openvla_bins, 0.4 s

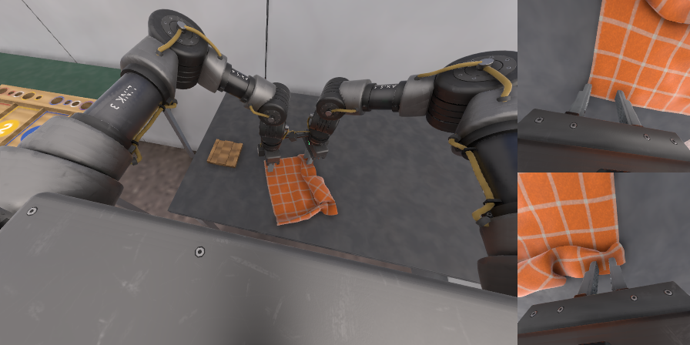R 200 -56 702, 0 49 87, -23 -85 48, 20. L 42 -35 695, 0 50 87, 14 86 -50, 44. Base. Head 12 60. Camera 1402, 0 -50 -87

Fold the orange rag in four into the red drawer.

128 132 133 128 128 128 47 128 130 131 128 128 128 101 128 128 128 128 128
